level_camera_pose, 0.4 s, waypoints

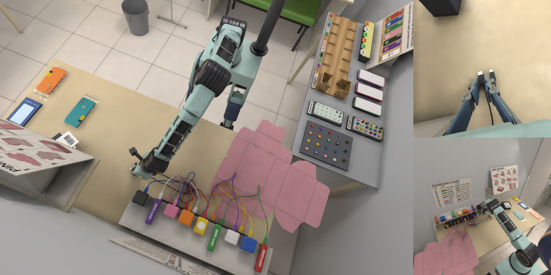R -215 1080 267, -43 89 11, 38 7 92, 15. Base. Camera 1105, 9 92 38, 100 -10 0
R446770317457589511538507592015 B500500500

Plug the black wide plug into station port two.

R448767318456589510536507593000
